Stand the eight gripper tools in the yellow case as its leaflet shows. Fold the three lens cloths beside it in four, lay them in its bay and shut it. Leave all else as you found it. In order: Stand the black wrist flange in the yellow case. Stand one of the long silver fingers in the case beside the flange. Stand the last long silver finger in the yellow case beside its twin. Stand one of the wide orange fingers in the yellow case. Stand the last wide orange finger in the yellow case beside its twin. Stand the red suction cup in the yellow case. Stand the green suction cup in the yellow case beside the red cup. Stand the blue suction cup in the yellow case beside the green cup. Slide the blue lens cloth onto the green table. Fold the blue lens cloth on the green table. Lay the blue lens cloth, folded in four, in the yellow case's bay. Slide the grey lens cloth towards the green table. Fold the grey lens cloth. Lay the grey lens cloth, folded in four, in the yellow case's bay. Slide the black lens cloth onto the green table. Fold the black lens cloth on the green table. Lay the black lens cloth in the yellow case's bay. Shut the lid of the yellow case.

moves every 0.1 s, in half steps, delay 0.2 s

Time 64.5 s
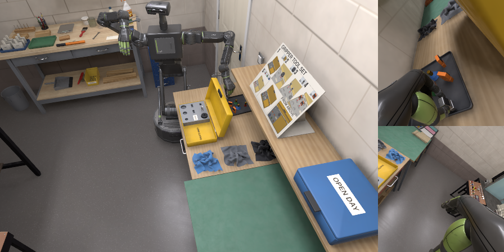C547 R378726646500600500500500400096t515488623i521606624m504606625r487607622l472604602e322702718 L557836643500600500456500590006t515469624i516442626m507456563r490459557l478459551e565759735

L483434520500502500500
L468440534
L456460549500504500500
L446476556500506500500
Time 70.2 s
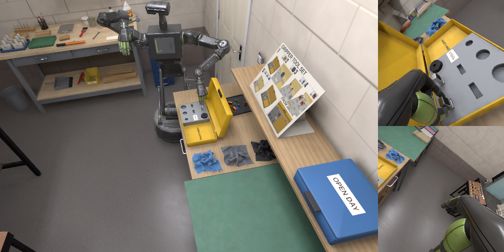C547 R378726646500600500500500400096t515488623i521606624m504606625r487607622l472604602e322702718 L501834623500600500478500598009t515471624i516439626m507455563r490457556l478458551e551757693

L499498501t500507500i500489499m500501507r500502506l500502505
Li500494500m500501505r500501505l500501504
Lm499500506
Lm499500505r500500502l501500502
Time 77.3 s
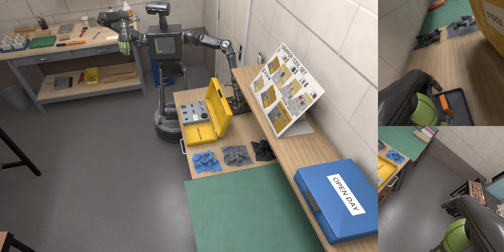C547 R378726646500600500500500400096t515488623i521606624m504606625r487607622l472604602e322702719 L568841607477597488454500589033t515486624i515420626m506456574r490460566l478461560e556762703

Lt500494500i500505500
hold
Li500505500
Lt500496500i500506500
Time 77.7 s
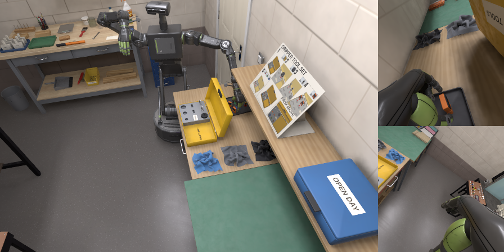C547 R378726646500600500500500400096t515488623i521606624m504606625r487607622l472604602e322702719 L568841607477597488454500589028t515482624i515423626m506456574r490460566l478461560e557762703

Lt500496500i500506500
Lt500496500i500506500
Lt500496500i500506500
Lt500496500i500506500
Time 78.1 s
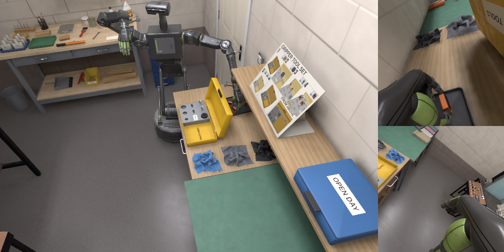C547 R378726646500600500500500400096t515488623i521606624m504606625r487607622l472604602e322702719 L568841607477597488454500589020t515478624i515430626m506457574r490460566l478461560e557762703

Lt500496500
Lt500496499i500506498l501500499
Lt501490498i501511497m500500497r500500497l501499498
Lt501485496i502515495l501500497
Li502514496m500500497r500500497l501500497
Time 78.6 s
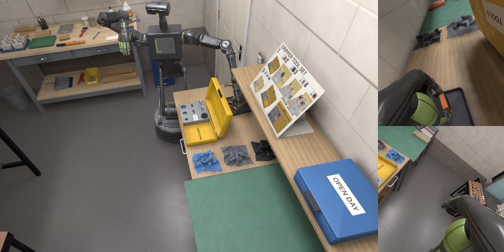C547 R378726646500600500500500400096t515488623i521606624m504606625r487607622l472604602e322702719 L568841607477597488454500589017t515477625i515433626m506457574r490460566l479461559e557762703

Lt501484496i502515496m500500497r500500497
Lm500500497r500500497l501500497
Lm500500497r500500497
hold
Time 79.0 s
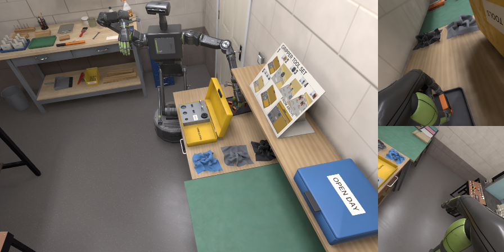C547 R378726646500600500500500400096t515488623i521606624m504606625r487607622l472604602e322702719 L568841607477597488454500589015t515475624i515434625m506456570r490460562l479461556e557762703

Lm500500497r500499497l500500498
hold
L499494501m500500497l500499498
L500486503
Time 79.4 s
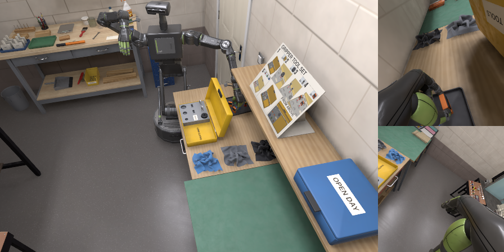C547 R378726646500600500500500400096t515488623i521606624m504606625r487607622l472604602e322702719 L568841607477597488454500589015t515475624i515434626m506456566r490460558l479461553e557762703

L501474504m500499498r499499499l500499499
L501458504
L501446507
Re500500500 L504440521r500498499l500499499e514474531
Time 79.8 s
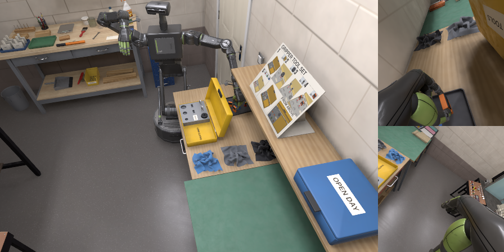C547 R378726646500600500500500400096t515488623i521606624m504606625r487607622l472604602e322702719 L568836607477597488454500589016t515475624i515434626m506455563r490459557l479460551e558760704

L504440538
L499456559500502500500
L496476573501504501500
L493486579501506501500
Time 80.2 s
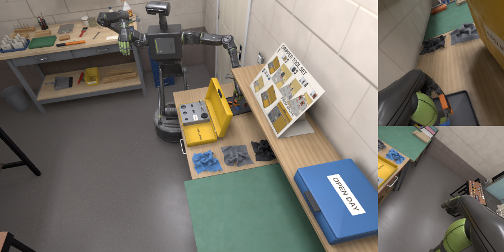C547 R378726646500600500500500400096t515488623i521606624m504606625r487607622l472604602e322702719 L569825615478597488454501589016t515475624i515434626m506455563r490457556l478459551e562756715

L488488579
L479490576500504500500
L472490575500506500500
L469490572500506500500
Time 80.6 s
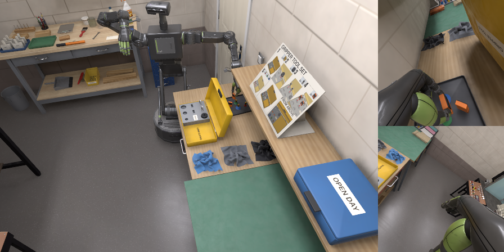C547 R379726646500600500500500400096t515488623i521606624m504606625r487607622l472604602e322702718 L567823632477597489457500590016t515475624i515434626m506455563r490457556l478459551e565758734

L468490570501504501500
L465490570501506501500e491526573
L464490572
L462492570500506500500
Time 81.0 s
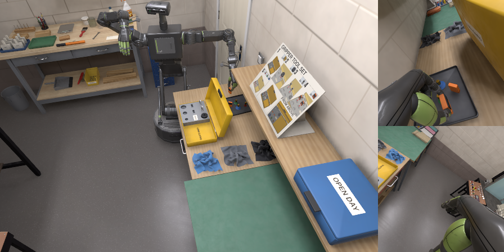C547 R378726646500600500500500400096t515488623i521606624m504606625r487607622l472604602e322702718 L560821647477597490460500592016t515475624i515434626m506455563r490457556l478459551e564763750

L462492567500506500500
L450492555501506501500
L436494537501506501500
L428496515e497504506
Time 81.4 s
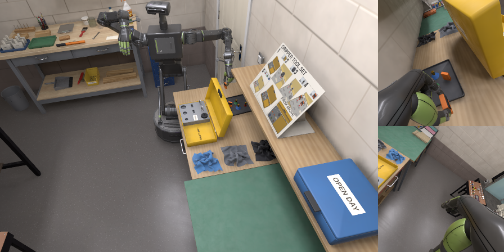C547 R378726647500600500500500400096t515488623i521606624m504606625r487607622l472604602e322702718 L551820661476597490464501593016t515475624i515434626m506455563r490457556l478459551e560766765

L424498496500504500500e504504482
L420498486500506500500e510500465
L418498485501506501500
L420498483
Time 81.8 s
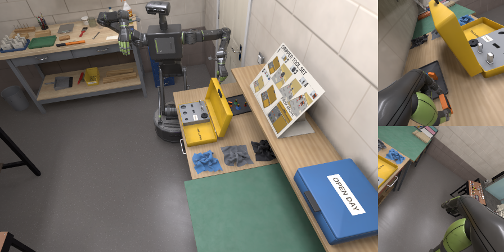C547 R378726647500600500500500400096t515488623i521606624m504606625r487607622l472604602e322702718 L535819662476597491467500594016t515475624i515434626m506455563r490457556l478459551e561766763

L421498485500504500500
L422498486500506500500
L425498486
L424498485500504500500
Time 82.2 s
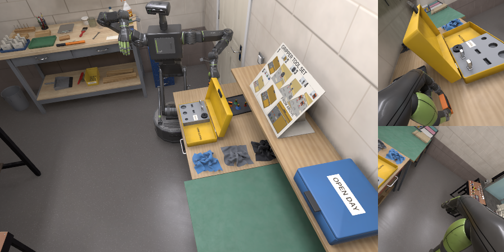C547 R378726646500600500500500400096t515488623i521606624m504606625r487607622l472604602e322702718 L518819659475597492471500596016t515475624i515434626m506455563r490457556l478459551e564763750

L421498485500504500500
L420498486499504501500
L421498485499504501500
L424498479500504500500e479468392
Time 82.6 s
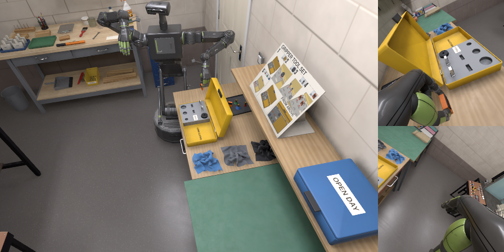C547 R378726646500600500500500400096t515488623i521606624m504606625r487607622l472604602e322702718 L501819655475597493473500596016t515475624i515434626m506455563r490457556l478459551e565758731

L431498472500504500500
L447498454500504500500
L465502439500504500500
L481504429
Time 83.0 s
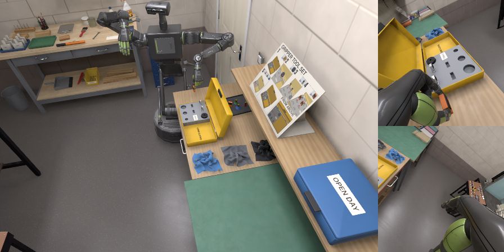C547 R378726646500600500500500400096t515488623i521606624m504606625r487607622l472604602e322702718 L487820648475597494476500597016t515475624i515434626m506455563r490457556l478459551e559752709

L490502426500502500500e474486450
L495502426500502500500e472486454
L497502425e472490457
L497506425499502501500e469496457
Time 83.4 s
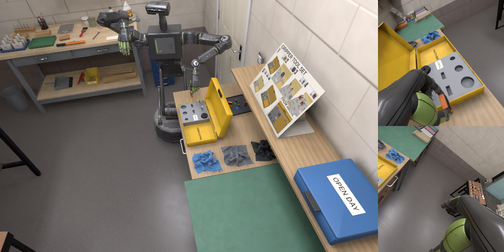C547 R378726646500600500500500400096t515488623i521606624m504606625r487607622l472604602e322702719 L484821632475597495478499598016t515475624i515434626m506455563r490457556l478459551e553750697

L501512426e469498460
L508518431499502499500e475506466
L512522432499502499500e472508466
L513524442
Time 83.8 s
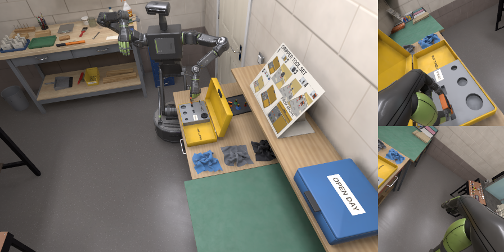C547 R378726646500600500500500400096t515488623i521606624m504606625r487607622l472604602e322702719 L484824615475597495480499598016t515475624i515434626m506455563r490457556l478459551e547749688

L513524453
L509514466
L507508479
L504504490
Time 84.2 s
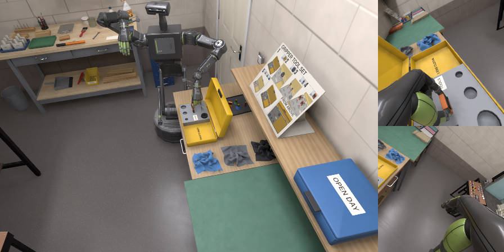C547 R378726646500600500500500400096t515488623i521606624m504606625r487607622l472604602e322702719 L486829604475597495480499598016t515475624i515434626m506455563r490457556l478459551e542751683

hold
hold
hold
hold
hold
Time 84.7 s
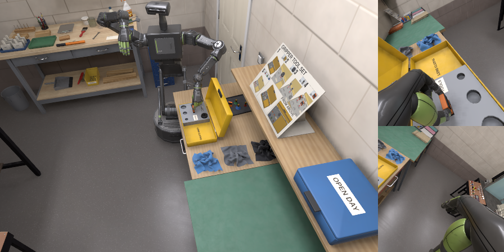C547 R378726646500600500500500400096t515488623i521606624m504606625r487607622l472604602e322702719 L487830603475597495480500598016t515475624i515434626m506455563r490457556l478459551e541752682

hold
L501500501
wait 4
L500500503
L500504503
L500506500
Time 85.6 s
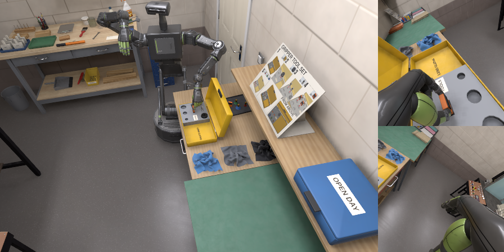C547 R378726646500600500500500400096t515488623i521606624m504606625r487607622l472604602e322702719 L487831603475597495480500598016t515475624i515434626m506455563r490457556l478459551e542752682

L500506500
L499508501
L499508501
L500508503
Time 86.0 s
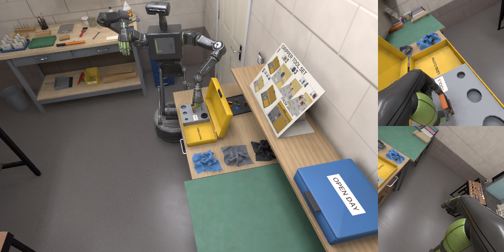C547 R378726646500600500500500400096t515488623i521606624m504606625r487607622l472604602e322702719 L487833603475597495480500598016t515475624i515434626m506455563r490457556l478459551e541754682

L500510503
L500510503
L500508503
L501504501
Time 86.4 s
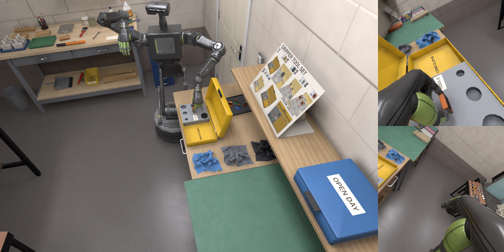C547 R378726646500600500500500400096t515488623i521606624m504606625r487607622l472604602e322702719 L487835603475597495480500598016t515475624i515434626m506455563r490457556l478459551e541755681

L500504500t500485497
hold
L500504503
hold
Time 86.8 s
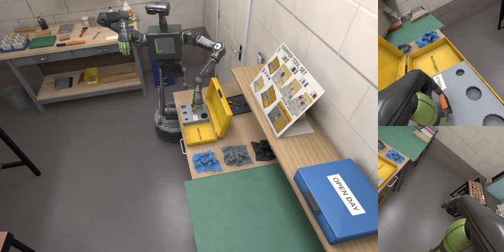C547 R378726646500600500500500400096t515488623i521606624m504606625r487607622l472604602e322702719 L487836602475597495480500598016t514475624i515434626m506455563r490457556l478459551e541756681

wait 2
Lt500489497i502511497
Lt500496499i501504499
Lt500501500i500499500
Lt500503500i500497500
Lt500505500i500495500
Lt500512500i500487500m500501505r500502503l500501501
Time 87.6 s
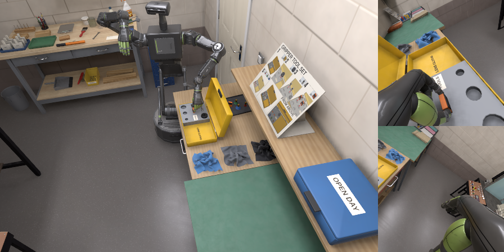C547 R378726646500600500500500400096t515488623i521606624m504606625r487607622l472604602e322702719 L487836603475597495480500598019t514477624i515432626m506455563r490457556l478459551e541756681

Lt501508500i500490500m500502507r500502506l500502505
Lt501504500m500501507r500502506l500501504
Lm500500506r500500502l501501506
Lt500499500r500500502
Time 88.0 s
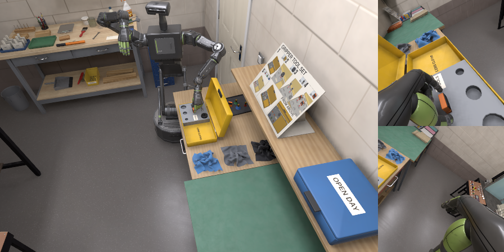C547 R378726646500600500500500400096t515488623i521606624m504606625r487607622l472604602e322702719 L487837603475597495480500598033t515487624i515421626m506457570r490459561l478460554e541756681

Lr500500502l501500504
Lm500500501l500500502
Lr500500502
Lr500500502
hold
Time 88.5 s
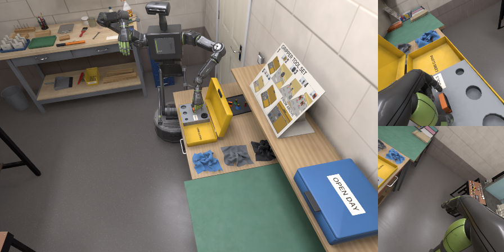C547 R378726646500600500500500400096t515488623i521606624m504606625r487607622l472604602e322702719 L487837603475597495480500598032t515486624i515420626m506457574r490459565l478461560e541756681

L500496503
L499486501
L497474503500500497500
L496460504501500496500e496468499
L493448507500500494500e497466500
L493446527500500492500e507470510
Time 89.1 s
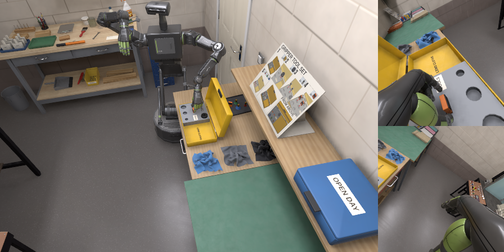C547 R378726646500600500500500400096t515488623i521606624m504606625r487607622l472604602e322703719 L487833603476597495480500598032t515486624i515420626m506457574r490459566l478461560e541752681

L494452551503500492500e518472521
L496466568503500492500e519478526
L498480575502500493500e522484529
L499488579502500493500e522494529
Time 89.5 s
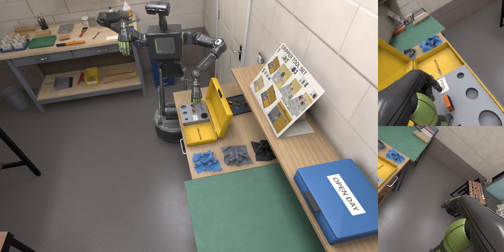C547 R378726646500600500500500400096t515488623i521606624m504606625r487607622l472604602e322702719 L486823610481598496480500598032t515486624i515420626m506457574r490459566l478461560e544746686

L498488578502502493500
L498490578503502492500
L498488578503502492500
L498488581502502493500e515494524
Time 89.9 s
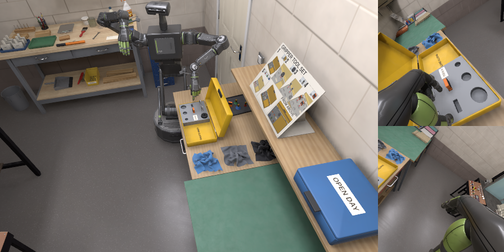C547 R378726646500600500500500400096t515488623i521606624m504606625r487607622l472604602e322703719 L486820627487599497480501598032t515486624i515420626m506457574r490459566l478461560e549746692

L500490581503500494500t500499500i500501500e517498526
L515490575504502493500e528514540
L532492567503502492500e533526554
L552494550502504493500t500495499i500505499l501500499e540524575
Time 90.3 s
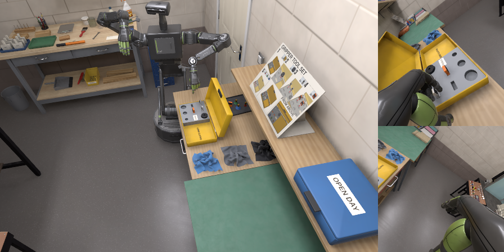C547 R378726646500600500500500400096t515488623i521606624m504606625r487607622l472604602e322702719 L486818644492600498481500598032t515485624i515421626m506457574r490459566l478461560e554746699

L567496532501506496500t500499500i500501500l501500500
L573498521501506496500t500495500i500505500
L575500516501506496500t500501500i500499500
L575498514501504496500t500496500i500505500
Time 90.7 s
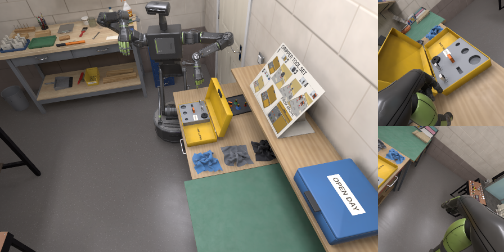C547 R378726646500600500500500400096t515488623i521606624m504606625r487607622l472604602e322702718 L499817653497600499484500599028t515483624i515423625m506457574r490459566l479461559e563753719

L575498514500504497500t500501500i500501500
L575498514499504496500t500496500i500505500l500500499
L575498514500506494500t499500500i500501500l499500500
L576500515501506496500t500495499i500505499r500500499l500500499
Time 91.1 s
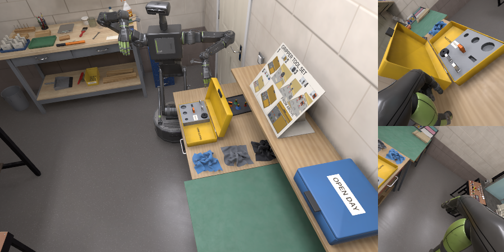C547 R378726646500600500500500400096t515488623i521606624m504606625r487607622l472604602e322702718 L515817656499600500488500599024t515481624i515427625m506457574r490459566l479461559e565761739

L578498514501504496500t500501500i500501500r500501500l500500501
L578498514500504494500t500496500i500504500m500500499l501500500
L575500511500506494500t500501500i500499500m500500501r500500501
L572502499500508494500t500496500i500504500m500499500r500500499
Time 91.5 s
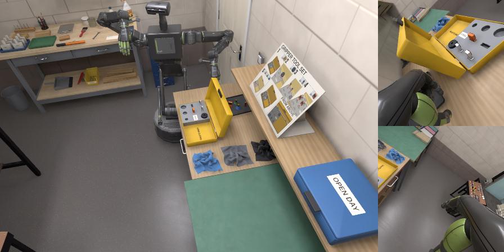C547 R378726647500600500500500400096t515488623i521606624m504606625r487607622l472604602e322702718 L532817659502600500491500600020t515478624i515430625m506457574r490460565l479461559e563766754

L568504484500512492500t500501500i500498500m500499501r500500501
L558508465499516487500
L547514451497522483500r500500501
L540516441497524480500
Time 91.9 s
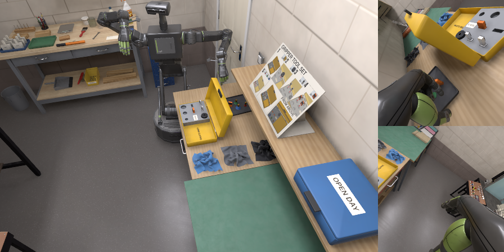C547 R378726647500600499500499400096t515488623i521606624m504606625r487607622l472604602e322702718 L548818658508600500499500600018t515477624i516431625m506456574r490460566l479461559e563765755

L538516438497524480500
L538516438497524480500
L535516438496522482500
L521522438495520483500
